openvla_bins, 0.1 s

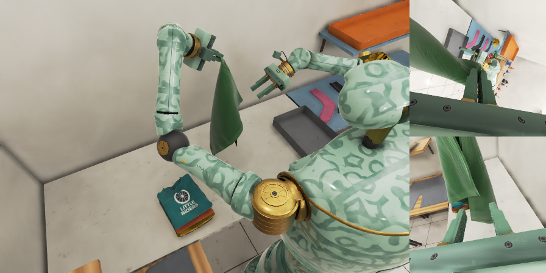R 211 -181 1059, -80 58 16, -38 -68 62, 41. L 45 -263 870, 64 -1 76, 42 -83 -37, 4. Base. Camera 1914, -6 -66 -75

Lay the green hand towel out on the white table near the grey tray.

124 130 127 127 126 127 96 128 128 128 128 128 128 15 128 128 128
